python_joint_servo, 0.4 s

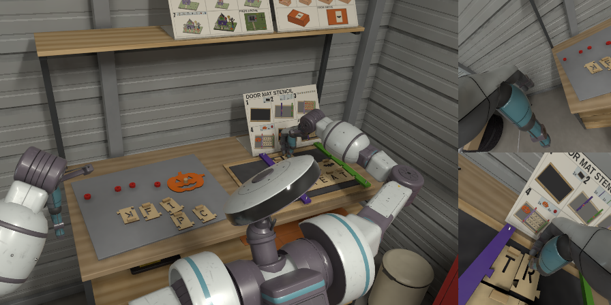R joints 120 71 -75 88 75 -63 19, 832 -553 53, 0 -1 -100, 100 -3 0, 6, tips 21 45 153, 29 71 154, 6 71 155. L joints 29 85 60 129 90 -111 46, 455 476 303, 0 1 -100, -97 -26 0, 119, tips 21 14 152, 30 -130 154, 6 -130 154. Torso joints 278. Base. Camera -449 439 1021, 75 -40 -53, -44 -90 6
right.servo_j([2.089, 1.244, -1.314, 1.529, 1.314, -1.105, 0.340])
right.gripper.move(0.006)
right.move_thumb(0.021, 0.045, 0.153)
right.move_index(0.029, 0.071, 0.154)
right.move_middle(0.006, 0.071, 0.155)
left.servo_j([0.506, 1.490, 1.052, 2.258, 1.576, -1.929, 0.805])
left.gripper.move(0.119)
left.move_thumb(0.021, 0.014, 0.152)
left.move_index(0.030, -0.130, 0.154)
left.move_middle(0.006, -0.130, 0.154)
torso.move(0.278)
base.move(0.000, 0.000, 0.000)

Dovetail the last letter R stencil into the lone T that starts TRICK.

right.servo_j([2.078, 1.250, -1.313, 1.529, 1.326, -1.091, 0.317])
right.gripper.move(0.000)
right.move_thumb(0.024, 0.069, 0.143)
right.move_index(0.029, 0.055, 0.148)
right.move_middle(0.006, 0.062, 0.150)
